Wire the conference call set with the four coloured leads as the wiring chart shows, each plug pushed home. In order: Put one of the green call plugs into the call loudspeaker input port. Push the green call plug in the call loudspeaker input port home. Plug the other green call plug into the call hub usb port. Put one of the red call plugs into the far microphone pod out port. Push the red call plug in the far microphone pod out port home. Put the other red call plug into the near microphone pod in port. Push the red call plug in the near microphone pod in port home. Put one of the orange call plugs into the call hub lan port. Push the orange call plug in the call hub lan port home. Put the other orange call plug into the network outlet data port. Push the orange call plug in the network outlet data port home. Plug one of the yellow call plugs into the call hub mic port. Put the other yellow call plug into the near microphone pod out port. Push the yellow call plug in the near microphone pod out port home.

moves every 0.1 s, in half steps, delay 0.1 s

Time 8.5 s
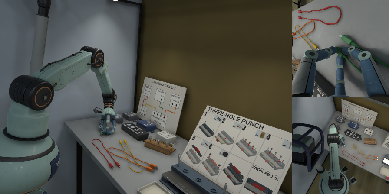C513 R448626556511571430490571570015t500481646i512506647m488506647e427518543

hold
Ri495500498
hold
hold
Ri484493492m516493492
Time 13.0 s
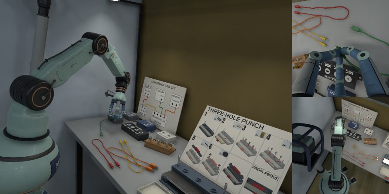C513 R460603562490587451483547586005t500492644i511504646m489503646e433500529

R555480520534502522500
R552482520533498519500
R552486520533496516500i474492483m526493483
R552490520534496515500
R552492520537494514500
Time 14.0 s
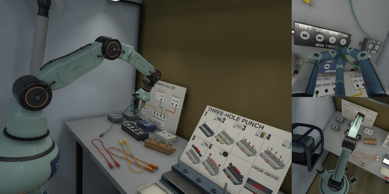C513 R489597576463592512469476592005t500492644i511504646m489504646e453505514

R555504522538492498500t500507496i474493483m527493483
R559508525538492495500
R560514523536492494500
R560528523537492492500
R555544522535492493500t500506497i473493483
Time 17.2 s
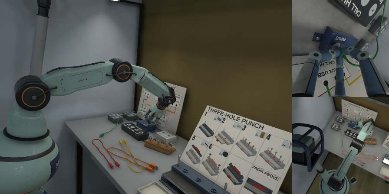C513 R510613586464578551457438566005t500491644i511504646m489504646e467527511

R499514502i471494481m529493481
Rt500502499
Rm529493481
hold
Rt500501500i479492487m521491487
R500504500i492498496m508498496
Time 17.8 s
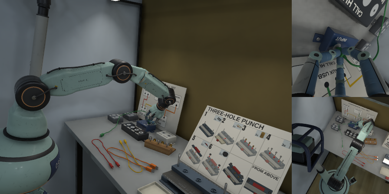C513 R510614586464578551457437565005t500492644i511505646m490505646e467528511

R500498500t500499500i501501500m499500500
Rt500497500i502502500m498502500
Rt500496500i502502500m498502500
Rt500497500
Rt500499500
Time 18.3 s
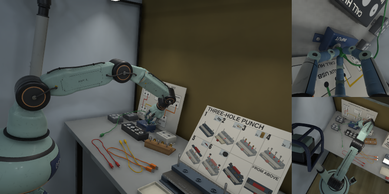C513 R510614586464578551457438566013t500488644i514507647m486507647e467528511

Rt500501500
R499494502
R498484503
R498484503
Rt500498501i501501500m499501500
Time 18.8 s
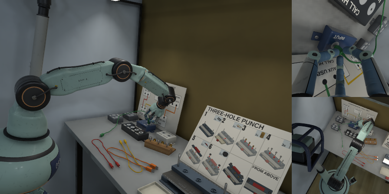C513 R509612587464578551457438566012t500489644i514507647m486507647e466526511

Rt500496502
R500500500t500495502
Rt500498502i498500500m501500500
R497500500t500503501i495498500m505498500
R496500502
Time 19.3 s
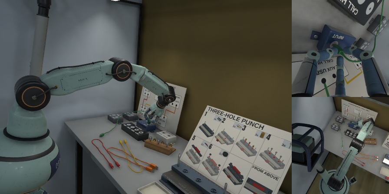C513 R509612587464578551458438566014t500485647i513508647m487507647e466526511

Rt500505500i495497500m505498500
R499500502t500503499i495498498m504498498
R500502500t500506497i492496496m507496496
R502504497t500506497i492495495m508495495
Ri493496496m507495496
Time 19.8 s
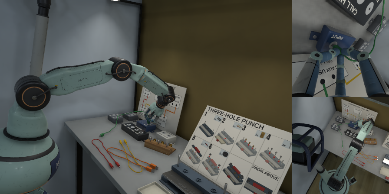C513 R509612587464578551457438566005t500490646i509505646m491506646e466526511

hold
hold
R503506500
R503510500
R501514498
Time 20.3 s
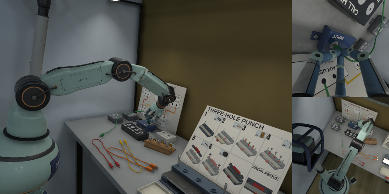C513 R509612586464578551457438566003t500492645i509505646m491506646e466526511

R500516497
R500518497
R500520500
R500522500
R500522500
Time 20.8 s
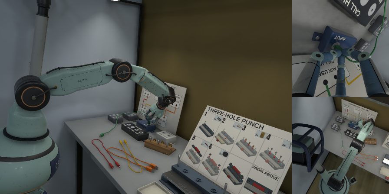C513 R510613586464578551457437565004t500494644i509507646m491507646e467527511

R498520499
hold
hold
hold
R499506502t500499500i494494497m506494497
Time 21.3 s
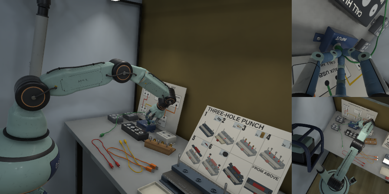C513 R510614586464578552458437565004t500494644i509508646m490508646e467528510

R500498500t500495501i499497498m501497498
R500498500t500490502i505501500m496501500
Rt500489502i507503500m494503500
R500500500i507504501m493503501
Ri504502501m496502501
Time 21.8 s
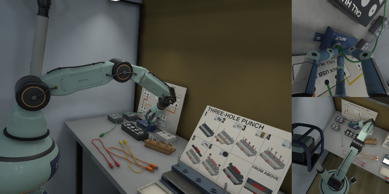C513 R510613585464578551458438566015t500484646i513508646m487508646e467527510

R501496498t500496500i504502500m496502500
R508476489500502497500t500497500i503501500
R514450478498506499500i502501500m498501500
R515424472489516502500
R511414468478522506500
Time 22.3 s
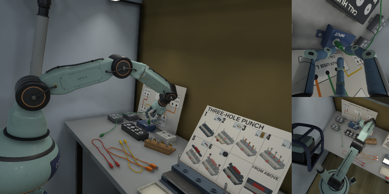C513 R513603581467580550462440570026t500479646i518510646m482510646e466519507

R484442474473520513500
R455480480472516519500
R445502488469514519500
R444510489467512518500
R444516489466512517500
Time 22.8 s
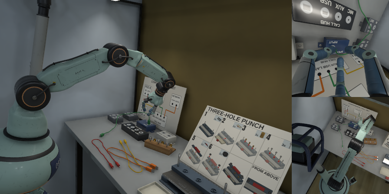C513 R502597575462587532482459589026t500479646i518510646m482510646e461510509

R445514490467514515500
R445512490466514513500
R447512491466514510500
R447512491465512507500
R449512493464512506500
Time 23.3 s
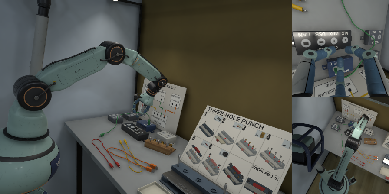C513 R487600572455589510498488599026t500479646i518510646m482510646e456508514

R447514491463512503500
R448514490464512502500
R448512490464512499500
R447514491462512498500
R444514492462510495500
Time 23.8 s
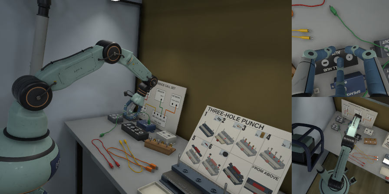C513 R474604569455588487508519598026t500479646i518510646m482510646e452508519

R445514490463508493500
R444514489463508490500
R443516491464506489500
R440516491465504487500
R438518490465502487500
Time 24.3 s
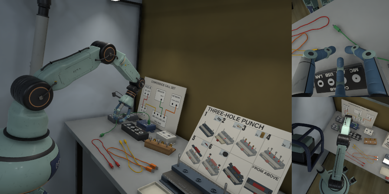C513 R459607565461583460519550585026t500479646i518510646m482510646e444510528

R439524486464502484500
R444536485467500484500
R465540487474500489500
R484540488481502492500
R494526491489502495500
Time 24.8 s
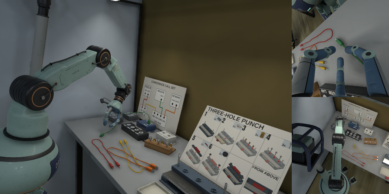C513 R446616561471572437528569567026t500479646i518510646m482510646e436516537

hold
hold
hold
R497502493
R493504485
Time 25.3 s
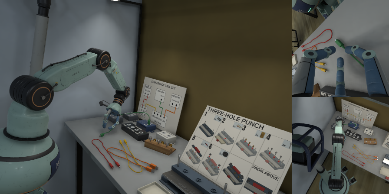C513 R446618560471571435529571565026t500479646i518510646m482510646e436519539

R489506477
R489508475
R489510475
R489514475
R491522481
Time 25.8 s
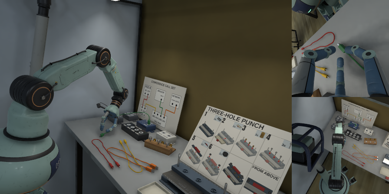C513 R443620553471571435529571565026t500479646i518510646m482510646e436515537

R495526489
R497524493
R500518497
R500510500
hold
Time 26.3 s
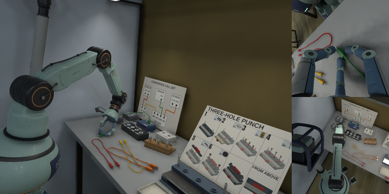C513 R442625551471571435529571564025t500479646i518509646m482509646e437517537

hold
Rt500502500i490496499m510496499
Ri491496500m510496500
Ri492497500
Rm505498499
Ri495499499
Rm505500498
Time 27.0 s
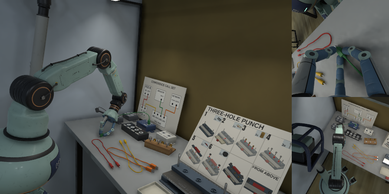C513 R442626551471571435529571565015t500481646i513506647m488506647e437517537

hold
hold
hold
Ri484492491m516492491
Ri483492491
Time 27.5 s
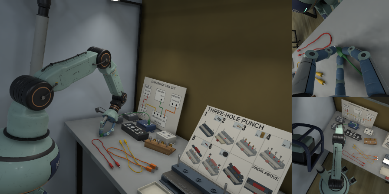C513 R442626551471571435529571565015t500481646i512506648m488506647e437517537

Ri484494491m516494491
Ri485498493m515498493
Ri485499493
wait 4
R500496500
R500492500
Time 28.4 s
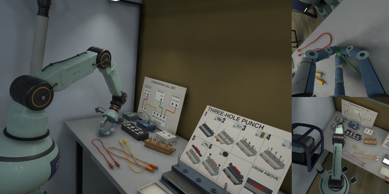C513 R442626551471571435529571565012t500481647i511502646m489502646e437517537

R500486500
R500482500
R500476500
R500476500
R500484500
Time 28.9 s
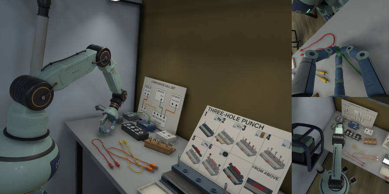C513 R442621551471571436529571565012t500481647i511502646m489502646e436514536

hold
hold
hold
Rt500505500i498504500m502504500
hold
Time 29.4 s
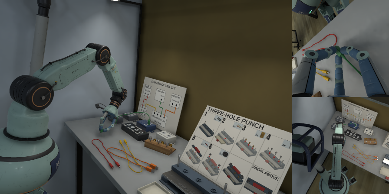C513 R442619551471571435529571565012t500482647i512502647m488502646e436513536

Rt500505500
Rt500503500
Rt500506497i489495495m511496495
Rt500512493i481490488m519491488
Rt500515491i475487483m525487483
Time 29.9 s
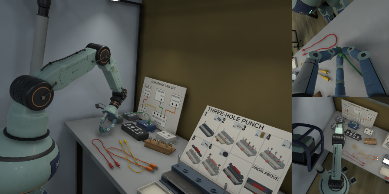C513 R442619551471571435529571565008t500489645i512505647m488505647e436513536

Rt500512493i475489483m524489484
Rm524490484
Rt500510494i475491484
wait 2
R500484500503500500500m525491484
R500468500504500501500
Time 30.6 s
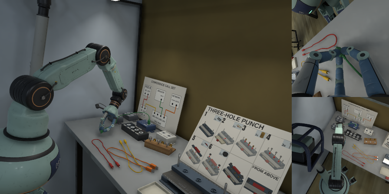C513 R442619551471571436529571565005t500491643i511503646m489503646e436513536

R504458501511498505500
R510456500518498513500
R518456498524498518500
R527460497529498521500t500509495i474492483
R531468498530496519500
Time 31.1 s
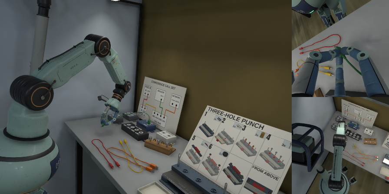C513 R444608551465577447521562576005t500491643i511503646m489503646e437502529

R533474499532496518500
R536476498533496516500
R537480500534494515500t500508496m526492483
R536484501535494513500
R536486504535492510500
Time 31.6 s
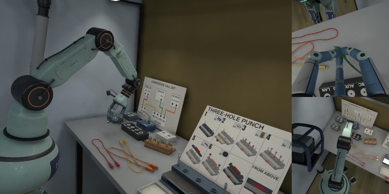C513 R453602552453584471509537592005t500491643i511503646m489504646e442494517

R535490503534492507500i473492482
R535492503535492506500
R536492504536490504500
R536494504535490503500
R534496505534488500500
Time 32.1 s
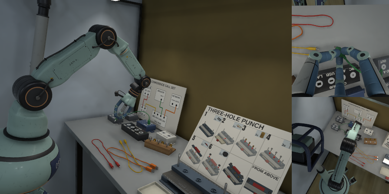C513 R463599554449586495499505600005t500491644i511504646m489504646e446491509

R535496506536488498500t500507496
R536496504535488496500i473493482
R536496504535488493500
R537498507534488490500t500507497m527493483
R540500506534488490500
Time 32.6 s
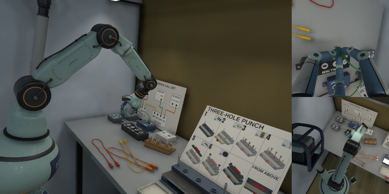C513 R473598556451585518487472595005t500491643i511504646m489504646e450491503

R540502506531488488500
R540504506530486485500
R541506508532486483500t500506497
R543512509531488481500
R541526508528486481500
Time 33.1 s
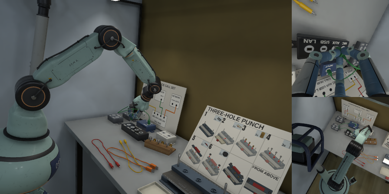C513 R484599559459583538471448580005t500491644i511504646m489504646e454492499

R537538507526486481500i472493482
R525544503519490487500
R507538500512494494500
R500524500505496496500t500505497m527493482
hold
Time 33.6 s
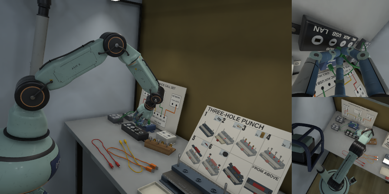C513 R491609560464579549457439566005t500491644i511504646m489504646e460499498

R500500500
hold
Rt500505498i472493481m528493482
hold
hold
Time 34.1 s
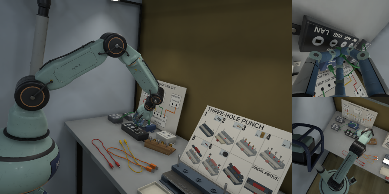C513 R491609560464579549456439566005t500491644i511504646m489504646e460499498

R500502500
R500512500500498500500t500504498
R498520499498498499500
R498514499498498499500
hold
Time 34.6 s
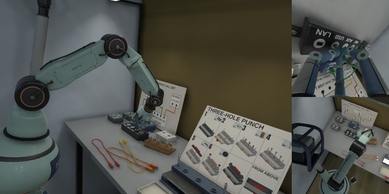C513 R491612560464580548455440566005t500491644i511504646m489504646e461501499

hold
R499502502i471493481
R499506504
R501508506
R500508503t500503499
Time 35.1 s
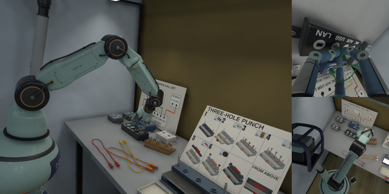C513 R491613560464580548455440566005t500491644i511504646m489504646e461501499

R500508500
Ri471493481
hold
hold
Rm529493481
Rt500502499
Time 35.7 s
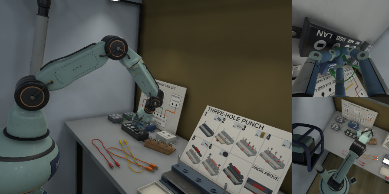C513 R491614560464580548455440566005t500491644i511504646m489504646e461502499

hold
R499506502
R498512503i471494480
R498516503
Rt500501500
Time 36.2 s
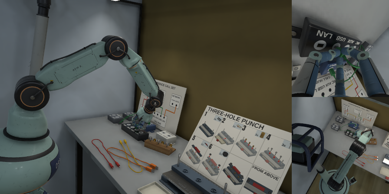C513 R491614560464580548455440566005t500492644i511505646m489505646e461502499

hold
hold
R497514500
R497518500
R497518500
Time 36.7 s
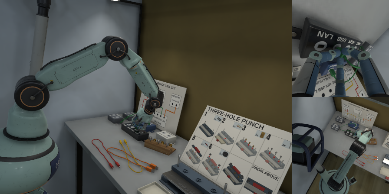C513 R491615560464580548455440566005t500492644i511505646m489505646e461503499

hold
hold
hold
R499504502i485495492m515495492
R500500500i499500500m501500500
R500500500t500498500i502501500m498501500
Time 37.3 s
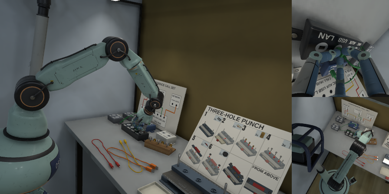C513 R491615560464580548455440566006t500492644i511505646m489505646e462503499

R499500502t500496500i503503500m497502500
Rt500496500m498502499
Rt500497500
R501496498t500495501i504502500m496503500
R508476489500502497500t500494501i504502500
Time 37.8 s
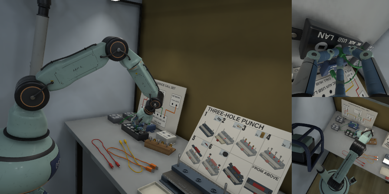C513 R491615560464580548455440566014t500487644i514508646m486507646e462503499

R515452479497504493500t500494502i503502500m497503501
R519428474488504489500
R517418470476504485500t500497501i501501500
R502436460468506489500t500498501
R486468451465508494500
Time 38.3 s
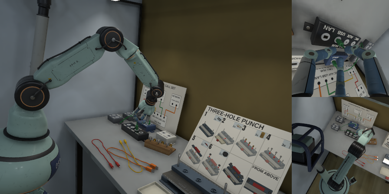C513 R495601555472587541453450573024t500481646i518510646m482510647e455491495

R480492446464508496500
R477506446461506496500
R475512450462506495500
R475514450463506493500
R476512451464504492500
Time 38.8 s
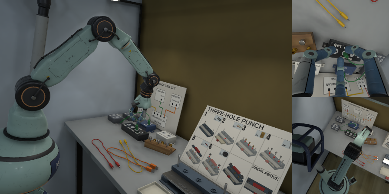C513 R489599538479597509457482589026t500479647i518510646m482510647e446483495

R475512453464504489500
R475512453463504486500
R473512451464502484500
R473512451466500483500
R473514451467500481500
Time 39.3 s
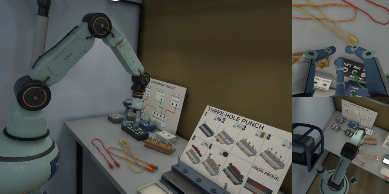C513 R483602525490598482459513591026t500479647i518510646m482510647e442480497

R473516449468498479500
R472516446469494478500
R469514443470492476500
R467516439472490477500
R464518430473488476500
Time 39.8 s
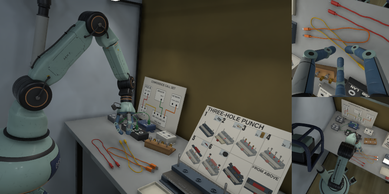C513 R476606508512587453463548579026t500479647i518510646m482510647e437479501

R462522423476486475500
R461530418480486480500
R465538418482488484500
R482542443487492491500
R497544470492496497500
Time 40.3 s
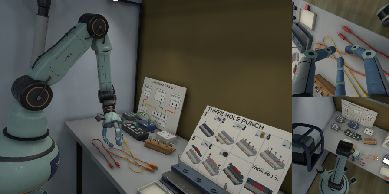C513 R468612488532574441465568565026t500479647i518510646m482510647e438482505

R501528488496500499500
hold
R500500500
hold
hold
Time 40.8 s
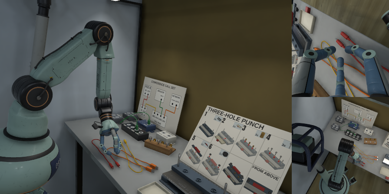C513 R467618484534571438465571561026t500479647i518510646m482510647e442488509

hold
R505502494
R511504485
R515506479
R518508476
R519510477
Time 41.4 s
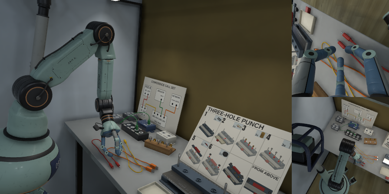C513 R470619481534571438465571562026t500479647i518510646m482510647e445489507

R516514477
R511522485
R506528492
R502524497
R501518498
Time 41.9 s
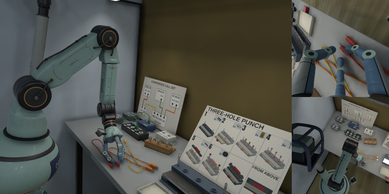C513 R473624477534571438465570562026t500479647i518510646m482510647e450493506

R500510500
Ri500502501
Rm498503501
Ri500504501m498504501
Rt500506500i495501501m504501501
